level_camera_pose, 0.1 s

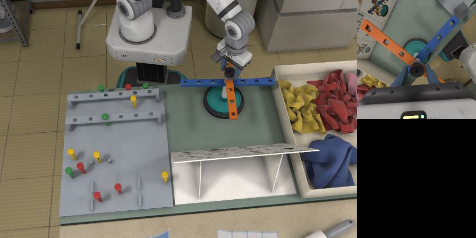R 189 1013 780, 0 100 0, -73 0 68, 46. Camera 1208, 1 87 50, 100 -1 0
R547753445500600500427500568046

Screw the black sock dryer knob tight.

R547753445500600500403500525046
